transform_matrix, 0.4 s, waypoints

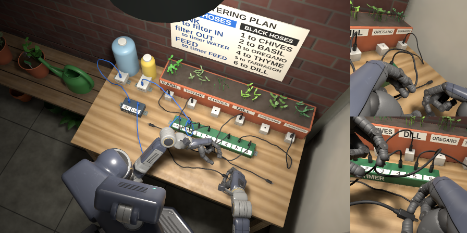R 452 -39 938, -10 50 -86, 95 31 7, 2, tips 17 34 106, 19 57 107, 6 45 63, -10 42 56, -22 42 51. L 452 40 1012, 2 -86 -52, -100 -3 2, 29, tips 15 -25 124, 24 -69 125, 6 -69 125, -10 -40 66, -21 -39 59. Base. Camera 61 -193 2372, 26 34 -91, 77 -63 -2
right matrix: -0.299 0.949 -0.098 0.452 0.808 0.307 0.503 -0.039 0.507 0.071 -0.859 0.938; gripper: 0.002; thumb: 0.017 0.034 0.106; index: 0.019 0.057 0.107; middle: 0.006 0.045 0.063; ring: -0.010 0.042 0.056; little: -0.022 0.042 0.051
left matrix: 0.029 -0.999 0.019 0.452 -0.515 -0.031 -0.857 0.040 0.857 0.015 -0.515 1.012; gripper: 0.029; thumb: 0.015 -0.025 0.124; index: 0.024 -0.069 0.125; middle: 0.006 -0.069 0.125; ring: -0.010 -0.040 0.066; little: -0.021 -0.039 0.059
base: 0.000 0.000 0.000

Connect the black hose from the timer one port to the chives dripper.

right matrix: -0.153 0.985 -0.082 0.455 0.728 0.168 0.665 -0.020 0.669 0.042 -0.742 0.947; gripper: 0.000; thumb: 0.018 0.041 0.103; index: 0.019 0.051 0.104; ring: -0.011 0.042 0.056; little: -0.021 0.042 0.051
left matrix: 0.029 -0.999 0.020 0.454 -0.514 -0.032 -0.857 0.028 0.857 0.015 -0.515 1.008; middle: 0.006 -0.068 0.125; ring: -0.010 -0.040 0.065; little: -0.021 -0.039 0.060
